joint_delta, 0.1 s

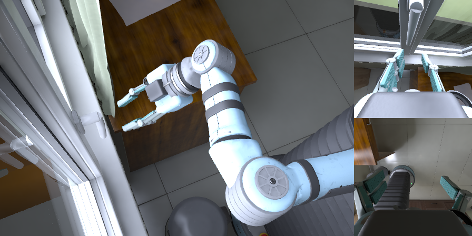R joints 69 0 46 0 -115 0, 553 -212 1126, 0 0 -100, 0 -100 0, 120. L joints -5 100 106 -124 88 -65, 335 617 1207, 11 66 -74, 98 3 18, 42. Torso joints 489. Camera 53 684 1943, 30 -20 -93, -39 -92 7

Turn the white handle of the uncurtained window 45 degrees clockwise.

L475479493461509432500
